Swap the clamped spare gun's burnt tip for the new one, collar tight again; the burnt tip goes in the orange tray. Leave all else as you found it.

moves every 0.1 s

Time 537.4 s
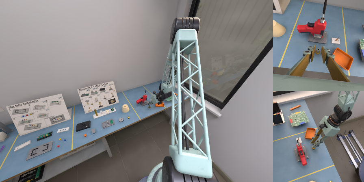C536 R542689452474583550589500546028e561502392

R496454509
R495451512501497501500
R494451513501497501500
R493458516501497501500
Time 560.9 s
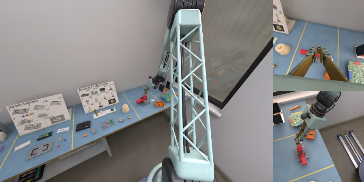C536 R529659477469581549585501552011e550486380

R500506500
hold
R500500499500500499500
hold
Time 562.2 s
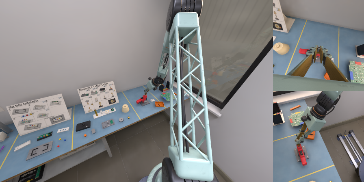C536 R529662477470581550585500552011e550488382

R500505500
R500503500
R500503500
hold
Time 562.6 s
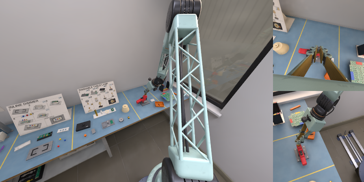C536 R529664477470581550585500552011e550489383

R500501500
hold
hold
R500501500500500500527
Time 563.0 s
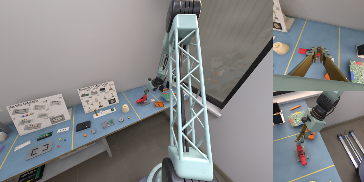C536 R529664477470581550585500552011e550489383

hold
hold
hold
hold
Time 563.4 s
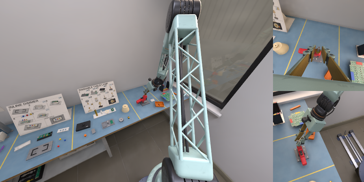C536 R529665477470581550585500552037e550489383

hold
R499500500498499499500
R499501500496497498500
R499502500495496496500
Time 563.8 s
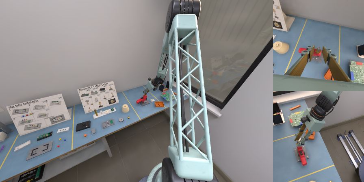C536 R529665477470583547584500554038e550489383

R500502500495496495500
R499501501495495495500
R500502501495495495500
R500502501495495495500
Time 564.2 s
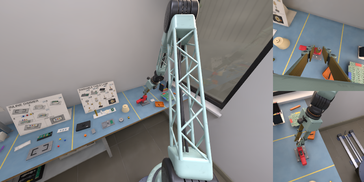C536 R528665477473588539580498559038e548490384

R500502500495496495500
R500501501495496495500
R499502501495496495500
R499503501494495494500
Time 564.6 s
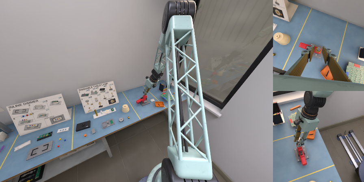C536 R528666478477592532576497564038e545490384

R499503500494494494500
R500503501493494493500
R500503500492494493500
R499503501491493491500
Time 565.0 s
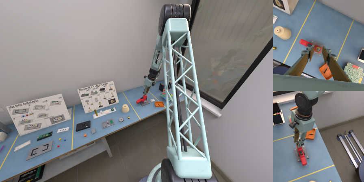C536 R528667478483596521570497571038e542493387

R499504501490491490500
R499504502490491489500
R500504501491492490500
R499502501493494492500
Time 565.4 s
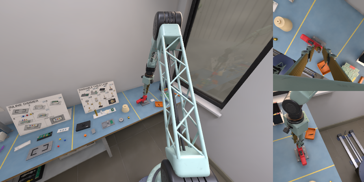C536 R528668478494600506561499580038e536499392

R500503500495495494500
R500504501497497496500
R499506500498496498500
R499504500499485499500
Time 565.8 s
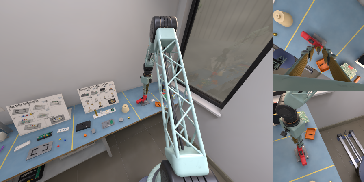C536 R528670479500600500556500583038e533503394

R500502500500473500500
R500500500501464500500
R500500500501460500500
R499500500500459500500
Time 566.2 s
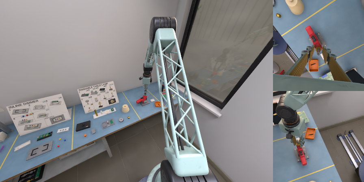C536 R528671479500600500511500599038e533503395

R500500500500459500500
R501500500500459500500
R500500500500459500500
R500500500500459500500
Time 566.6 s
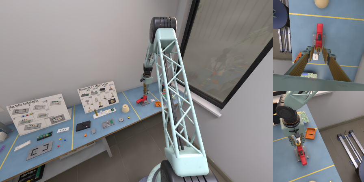C536 R528670479500600500453500588038e533503394

R500500500500459500500
R500500500500458500500
R500500500500459500500
R500500500500459500500
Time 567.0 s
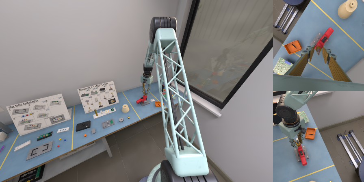C536 R528670479500600500415500552038e533503395

R500500500500459500500
R500500500500459500500
R500500500500459500500
R500500500500459500500
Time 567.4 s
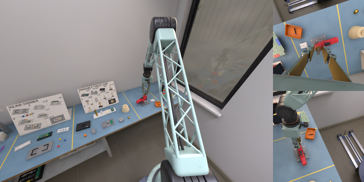C536 R528670479500600500401500487038e533503395

R500500500500459500500
R500500500500459500500
R500500500500459500500
R500500500500459500500
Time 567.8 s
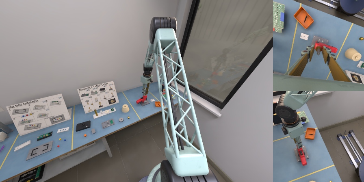C536 R528670479500600500426500433038e533503395

R500500500500459500500
R500500500500459500500
R500500500501458500500
R500500500501458500500
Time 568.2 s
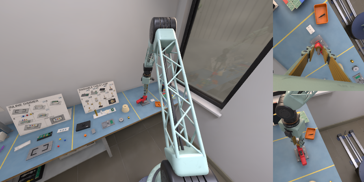C536 R528670479500600500477500403038e533503395

R500500500500459500500
R500500500500459500500
R500500500500459500500
R500500499500459500500
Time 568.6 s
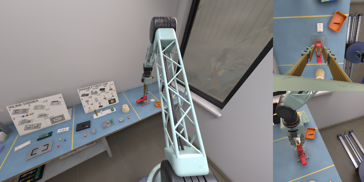C536 R528670479500600500537500407038e533503395

R500501500500459500500
R500500500500459500500
R500500500500459500500
R500500500500460500500
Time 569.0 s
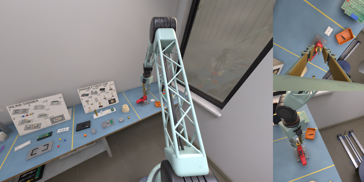C536 R528670479500600500583500444038e533503395

R500500500500462500500
R500500500500467500500
R500500500500479500500
hold
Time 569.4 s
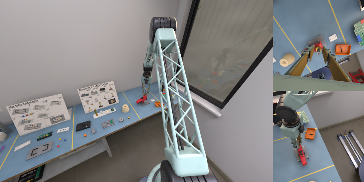C536 R528670479500600500599500485038e533503395

hold
R500500500500501500462
hold
hold
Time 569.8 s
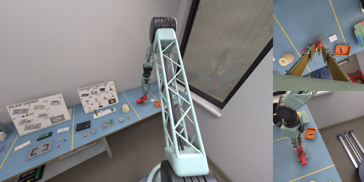C536 R528670479500600500599500488029e533503395

hold
hold
hold
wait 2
R500500500500513500500
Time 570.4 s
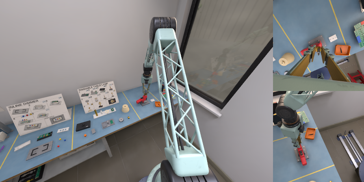C536 R528670478500600500599500488026e533503395

R500500500500527500500
R500500500500536500500
R500500500500540500500
R500500500500542500500
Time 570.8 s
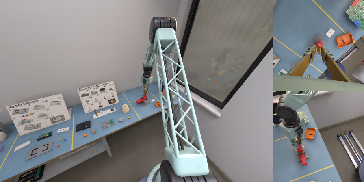C536 R528670479500600500583500444026e533503395

R500500500500543500500
R500500500500543500500
R500500500500543500500
R500500500500542500500
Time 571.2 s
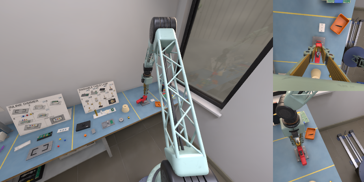C536 R528671479500600500534500406026e533503395

R500500500500542500500
R500500500500543500500
R500500500500543500500
R500500500500542500500
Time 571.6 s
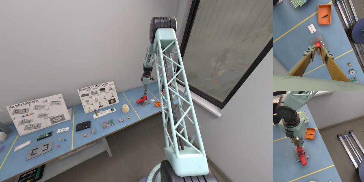C536 R528671479500600500473500404026e533503395

R500500500500542500500
R500500500500542500500
R500500500500543500500
R500500500500543500500
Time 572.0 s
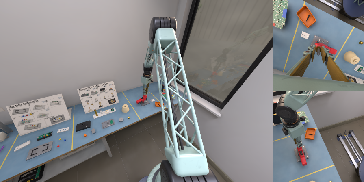C536 R528671479500600500427500432026e533503395

R500500500500542500500
R500500500500542500500
R500500500500543500500
R500500500500542500500
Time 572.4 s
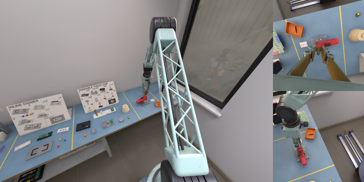C536 R528671479500600500401500487026e533503395

R500500500500542500500
R500500500500543500500
R500500500500543500500
R500500500500543500500
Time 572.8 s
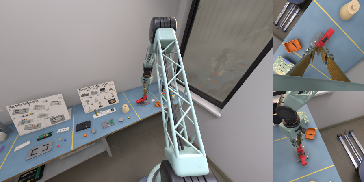C536 R528671479500600500416500554026e533503395

R500500500500542500500
R500500500500542500500
R500500500500542500500
R500501500500543500500
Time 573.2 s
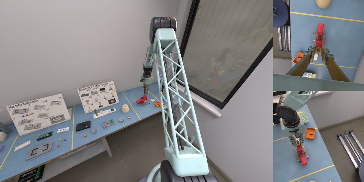C536 R528671479500600500463500593026e533503395

R500501500500543500500
R500501500500542500500
R500501500500542500500
R500501500500542500500
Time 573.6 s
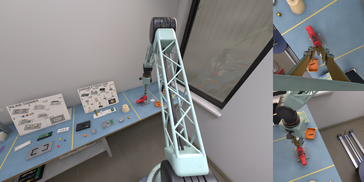C536 R528671479500600500524500597026e533503395

R500501500500543500500
R500501500500542500500
R500501500500543500500
R500501500500542500500
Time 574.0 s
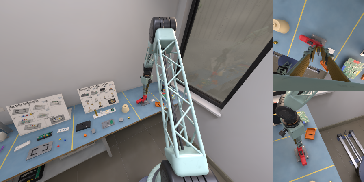C536 R528671479500600500577500564026e533503395

R500501500500538500500
R500501500500532500510
R500501500500519500507
hold
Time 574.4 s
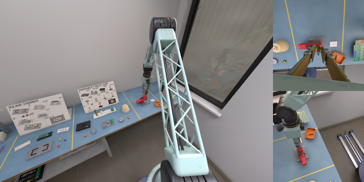C536 R528671479500600500597500524029e533503395

hold
R500499500500498500500
R500499500500487500500
R500500500500474500500
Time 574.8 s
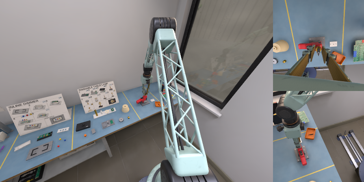C536 R528671478500600500597500526033e533503395

R500500500500464500500
R500500500500460500500
R500499500500458500500
R500500500500457500500
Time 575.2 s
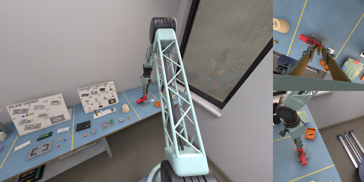C536 R528671478500600500564500576033e533503395

R500500500500457500500
R500500500500458500500
R500500500500458500500
R500500500500457500500
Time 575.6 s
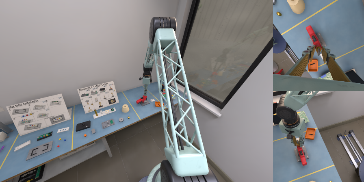C536 R528671479500600500508500600033e533503395

R500500500500457500500
R500500500500458500500
R500500500500458500500
R500500500499457500500
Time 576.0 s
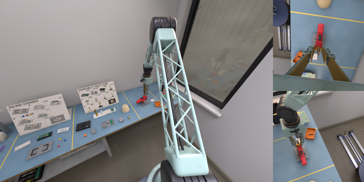C536 R528671479500600500448500585033e533503395

R500500500499458500500
R500500500500458500500
R500500500500457500500
R500500500500457500500
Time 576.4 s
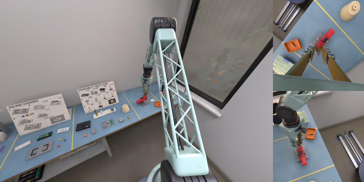C536 R528671479500600500408500539033e533503395

R500500500500457500500
R500500500500458500500
R500499500500458500500
R500500500500458500500
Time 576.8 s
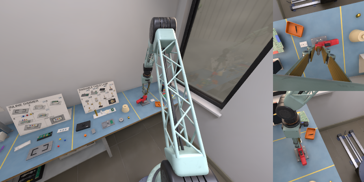C536 R528671479500600500402500478033e533503395

R500500500500457500500
R500500500500457500500
R500501500500457500500
R500500500500458500500
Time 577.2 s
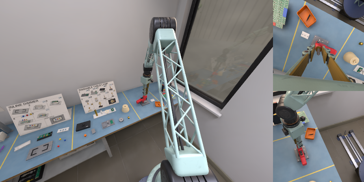C536 R528671478500600500434500425033e533503395

R500500500500458500500
R500500500500458500500
R500500500500457500500
R500500500500458500500
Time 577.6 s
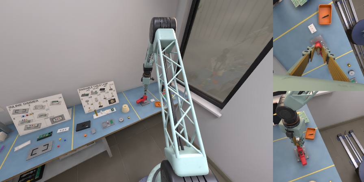C536 R528671478500600500490500401033e533503395

R500500500500458500500
R500500500500457500500
R500500500500457500500
R500500500500458500500
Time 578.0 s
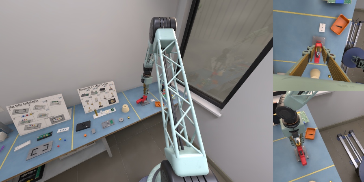C536 R528671478500600500550500413033e533503395

R500500500500458500500
R500500500500458500500
R500500500500458500500
R500500500500462500500
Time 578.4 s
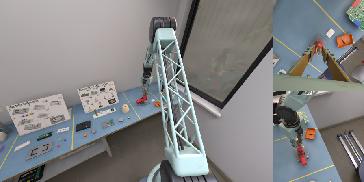C536 R528671479500600500591500458033e533503395

R500500500500468500467
R500500500500480500500
hold
hold
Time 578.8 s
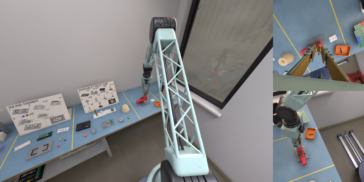C536 R528671478500600500599500488026e533503395

R500500500
hold
hold
hold
R500500500500513500500
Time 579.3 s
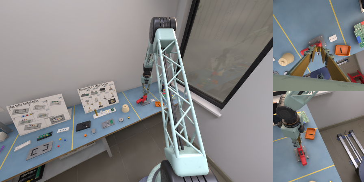C536 R528671478500600500599500487025e533503395

R500500500500527500500
R500500500500536500500
R500500500500540500500
R500500500500542500500
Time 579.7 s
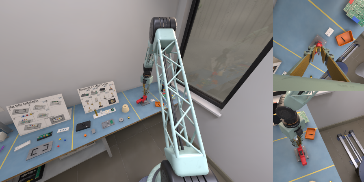C536 R528671479500600500583500444025e533503395

R500500500500543500500
R500500500500543500500
R500500500500542500500
R500500500500542500500
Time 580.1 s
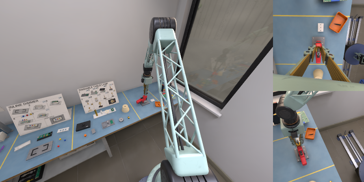C536 R528671479500600500527500404025e533503395

R500500500500543500500
R500500500500543500500
R500500500500543500500
R500500500500542500500
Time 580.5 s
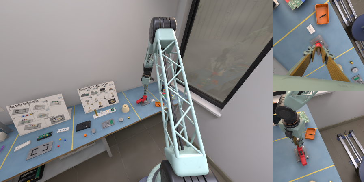C536 R528671479500600500466500406025e533503395

R500500500500542500500
R500500500500543500500
R500500500500543500500
R500500500500543500500
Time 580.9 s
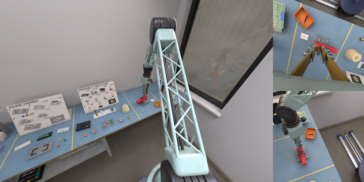C536 R528671479500600500417500444025e533503395

R500500500500542500500
R500500500500542500500
R500500500500543500500
R500500500500542500500
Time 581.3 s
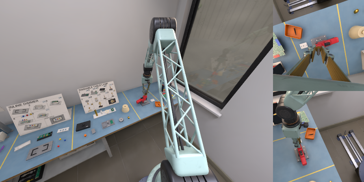C536 R528671479500600500400500503025e533503395

R500500500500542500500
R500500500500542500500
R500500500500543500500
R500500500500543500500
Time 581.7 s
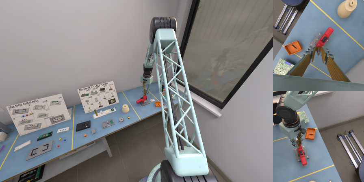C536 R528671479500600500420500561025e533503395

R500500500500543500500
R500500500500542500500
R500500500500543500500
R500500500500543500500
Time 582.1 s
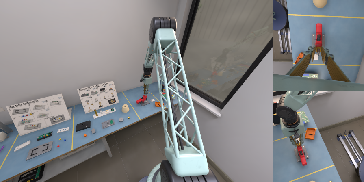C536 R528671479500600500463500593025e533503395

R500500500500543500500
R500500500500542500500
R500500500500542500500
R500500500500542500500
